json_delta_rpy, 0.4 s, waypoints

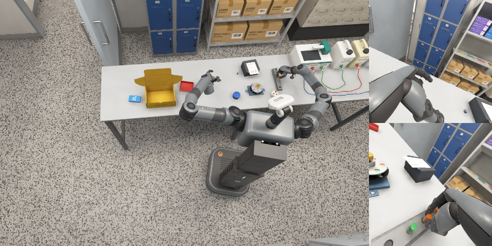R 693 -197 950, -7 7 -99, 69 73 0, 0, tips 14 35 123, 24 56 124, 6 44 68, -13 40 60. L 490 344 1099, 55 -59 -59, -67 -74 11, 53, tips 17 1 123, 28 -93 125, 6 -44 75, -13 -40 67. Base. Camera -555 451 2639, 38 3 -93, 17 -98 3

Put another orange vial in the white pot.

{"right": {"position": {"x": -21.6, "y": 1.0, "z": 52.0}, "rotation": {"roll": -0.3, "pitch": 0.0, "yaw": 3.3}, "thumb": {"thumb_x": 5.8, "thumb_y": 17.8, "thumb_z": -6.1}, "index": {"index_x": -1.0, "index_y": -18.2, "index_z": -8.1}, "middle": {"middle_x": 0.0, "middle_y": 0.0, "middle_z": -3.6}, "ring": {"ring_x": 0.0, "ring_y": 1.0, "ring_z": -2.3}}, "left": {"position": {"x": -0.1, "y": 0.0, "z": 0.0}, "thumb": {"thumb_x": -0.1, "thumb_y": -0.2, "thumb_z": 0.0}, "index": {"index_x": 0.0, "index_y": -0.2, "index_z": 0.0}, "middle": {"middle_x": 0.0, "middle_y": -0.1, "middle_z": -0.6}, "ring": {"ring_x": 0.1, "ring_y": -0.3, "ring_z": 0.4}}}
